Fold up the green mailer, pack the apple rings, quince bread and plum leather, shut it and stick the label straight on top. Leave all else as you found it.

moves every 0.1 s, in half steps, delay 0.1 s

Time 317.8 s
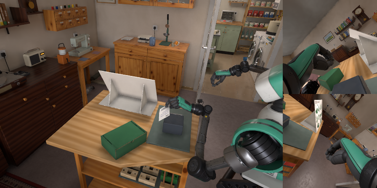C529 R632642546477597512414474544000t515541624i524550625m506550624r490541560l478541554e740615505 L545652487417553518552585489000t515458623i524447625m506447625r490458556l478458551e573683399

B501503500
B501504500
B501505500
B500506500
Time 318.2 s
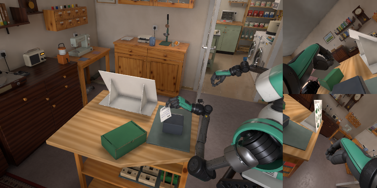C529 R632642545477597512414474544000t515541624i524550625m506550624r490541560l478541554e739615504 L544652487417553518552585489000t515458623i524447625m506447625r490458556l478458551e572683398

B500506500
B501507500
Lt501488495m499509495r500499500 B501508500
R490504499 B501509500
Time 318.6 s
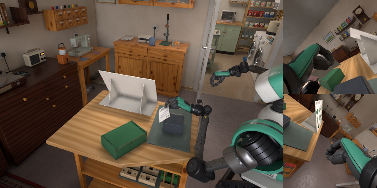C529 R630642544476596512414474544000t515541624i524550625m506550624r490541560l478541554e737615503 L543652485417553518552585489000t515458623i524447625m506447625r490458556l478458551e570683397

B501509500
B502510500
B503511499
B504512499
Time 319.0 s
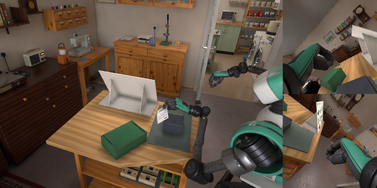C529 R627642541476597512414474544000t515541624i524550625m506550624r490541560l478541554e735615500 L540652482417553518552585489000t515458623i523447625m505448625r490457556l478458551e568683394

B504513499
B504513500
B503512500
B501511500
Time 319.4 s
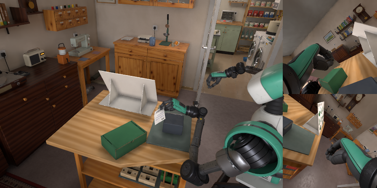C529 R622642539477597511414474544000t515541624i524550625m506550624r490541560l478541554e732614495 L535653481417553518552585489000t515458623i523447625m505448625r490457556l478458551e564684391

B500510500
B499510501
B499510501
B499510501
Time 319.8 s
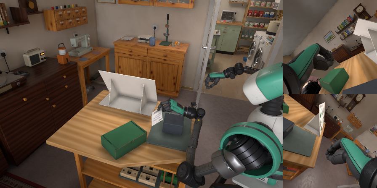C529 R619642536477597511414474544000t515541624i524550625m506550624r490541560l478541554e729613490 L531653477417553518552585489000t515458623i523447625m505448625r490457556l478458551e559684387

B500510500
B501510500
R501500496 B501509500
B500508501
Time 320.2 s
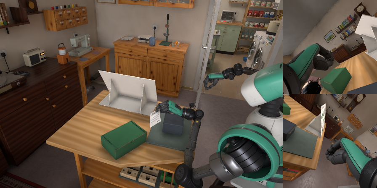C529 R616642533477597511414474544000t515541624i524550625m506550624r490541560l478541554e727613488 L528653475417553518552585489000t515458623i523447625m505448625r490457556l478458551e557684384

B500508501
B500507500
B501506500
B501505500
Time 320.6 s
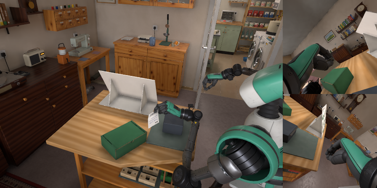C529 R614642531477597511414474544000t515541624i524550625m506550624r490541560l478541554e724613485 L526653472417553518552585489000t515458623i523447625m505448625r490457556l478458551e555684382

B501505500
B500504500
B500503500
hold
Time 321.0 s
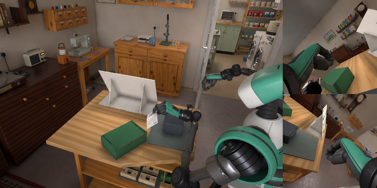C529 R612642530477597511414474544000t515541624i524550625m506550624r490541560l478541554e723613484 L524653471417553518552585489000t515458623i523447625m505448625r490457556l478458551e553684381

R498500496
hold
hold
hold
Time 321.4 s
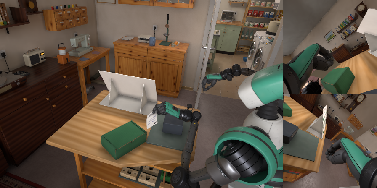C529 R612642530477597511414474544000t515541624i524550625m506550624r490541560l478541554e723613484 L524653471417553518552585489000t515458623i523447625m505448625r490457556l478458551e553684381

Li498509496
hold
hold
L501500496
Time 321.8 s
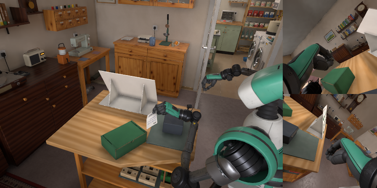C529 R612642529477597511414474544000t515541624i524550625m506550624r490541560l478541554e723613484 L524653471417553518552585489000t515458623i523448625m505448625r490457556l478458551e553684381

R498500496
hold
L498502496
hold
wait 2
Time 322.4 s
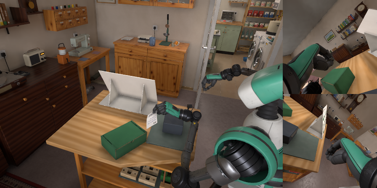C529 R612642530477597511414474544000t515541624i524550625m506550624r490541560l478541554e723613484 L524652471417553518552585489000t515458623i523448625m505448625r490457556l478458551e553684381

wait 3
L501500496
hold
hold
L498502496
R498500496
B499503500
B496511500
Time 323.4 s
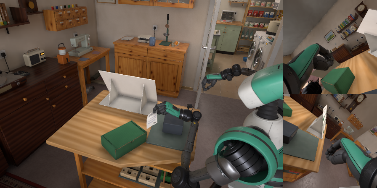C529 R612642530477597511414474544000t515541624i524550625m506550624r490541560l478541554e723613484 L525652471417553518552585489000t515458623i523448625m505448625r490457556l478458551e553684381

R498500493 B491524501
B487535501
B484542501
B484544501
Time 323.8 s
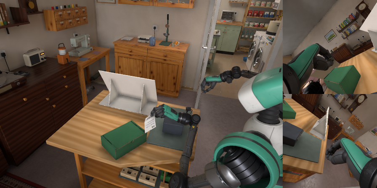C529 R607642519477597511414474544000t515541624i524550625m506550624r490541560l478541554e719613476 L520652460417553517552585489000t515458623i523448625m505448625r490457556l478458551e549684372

B485540501
B488531500
B493519500
B499511500
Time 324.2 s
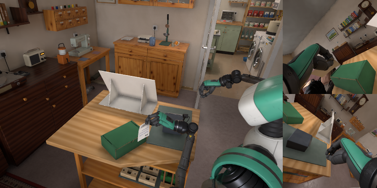C529 R600642504477597512414474544000t515541624i524550625m506550624r490541560l478541554e712613460 L513652445417553518552585489000t515458623i523448625m505448625r490457556l478458551e543684356

B507514501
B514526501
B521539500
B525546500
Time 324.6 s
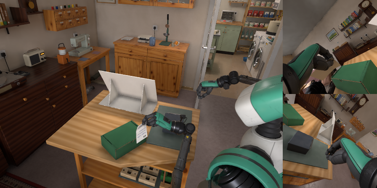C529 R594643502476597511414474544000t515541624i524550625m506550624r490541560l478541554e706613457 L507652443417553517551585489000t515458623i523448625m505448625r490457556l478458551e536684353

B525549501
B520546501
B515532501
B509515500
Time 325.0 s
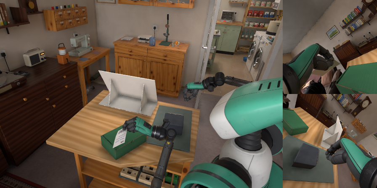C529 R569641491478597512413475543000t515541624i524550625m506550624r490541560l478541554e682613449 L482652432417554518553584490000t515458623i523448625m505448625r490457556l478458551e514683347

hold
hold
hold
hold
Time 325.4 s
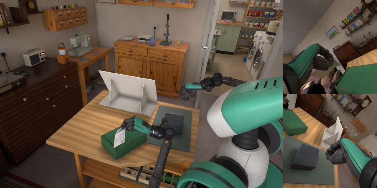C529 R571642494477597511414474544000t515541624i524550625m506550624r490541560l478541554e681613449 L484652434417553517552585489000t515458623i523448625m505448625r490457556l478458551e513683347

hold
hold
hold
hold
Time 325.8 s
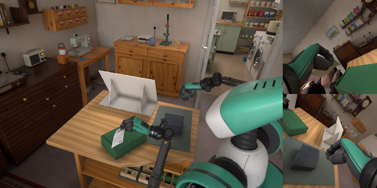C529 R570642493477597511414474544000t515541624i524550625m506550624r490541560l478541554e681613449 L483652434417553517552585489000t515458623i523448625m505448625r490457556l478458551e513683347

hold
hold
R491502497 L501502501499508499500
R480502495499498499500 L507502504496520499500t501488495
